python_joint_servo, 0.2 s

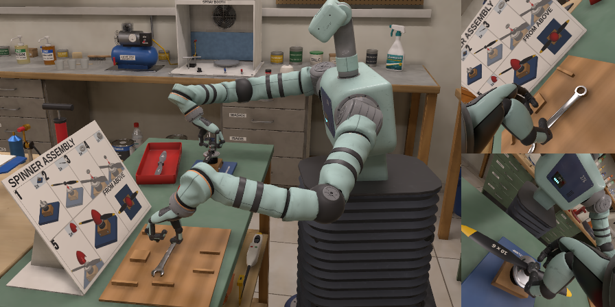R joints 84 32 -55 69 161 -134 -48, 495 -63 88, 0 1 -100, -92 40 0, 12, tips 14 21 90, 14 57 92, 5 36 62. L joints 35 62 -3 80 90 -81 14, 587 464 46, 1 0 -100, -98 20 -1, 14, tips 14 -21 90, 14 -58 92, 5 -37 62. Torso joints 199. Base. Camera 415 1499 683, 1 -93 -36, -100 -1 -1
right.servo_j([1.472, 0.551, -0.968, 1.203, 2.817, -2.343, -0.834])
right.gripper.move(0.012)
right.move_thumb(0.014, 0.021, 0.090)
right.move_index(0.014, 0.057, 0.092)
right.move_middle(0.005, 0.036, 0.062)
left.servo_j([0.618, 1.084, -0.059, 1.388, 1.569, -1.408, 0.244])
left.gripper.move(0.014)
left.move_thumb(0.014, -0.021, 0.090)
left.move_index(0.014, -0.058, 0.092)
left.move_middle(0.005, -0.037, 0.062)
torso.move(0.199)
base.move(0.000, 0.000, 0.000)

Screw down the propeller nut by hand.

right.servo_j([1.474, 0.552, -0.970, 1.205, 2.815, -2.342, -0.829])
right.gripper.move(0.010)
right.move_thumb(0.015, 0.023, 0.091)
right.move_index(0.015, 0.054, 0.092)
right.move_middle(0.005, 0.036, 0.063)
left.servo_j([0.618, 1.084, -0.058, 1.387, 1.569, -1.408, 0.243])
left.move_thumb(0.014, -0.020, 0.090)
